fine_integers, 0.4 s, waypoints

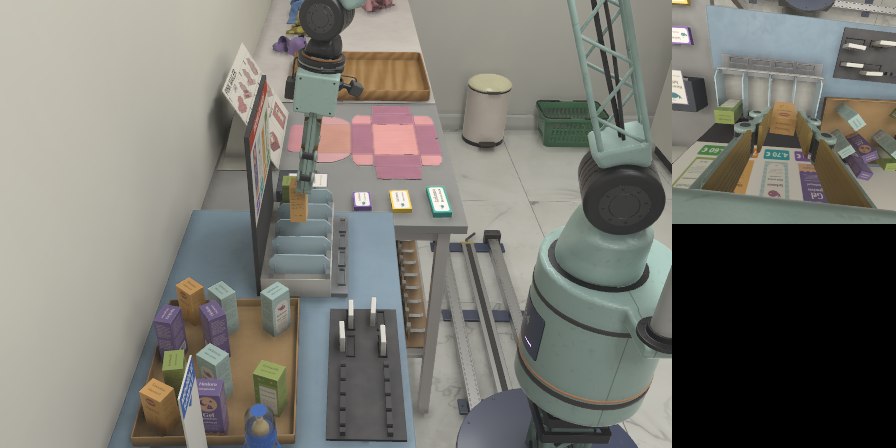R 629 -111 228, 13 2 -99, 5 100 3, 44. Camera 556 1067 914, 1 -83 -56, -100 -1 0
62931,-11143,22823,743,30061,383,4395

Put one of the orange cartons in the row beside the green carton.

65304,-18016,21363,88,30027,-31,4112
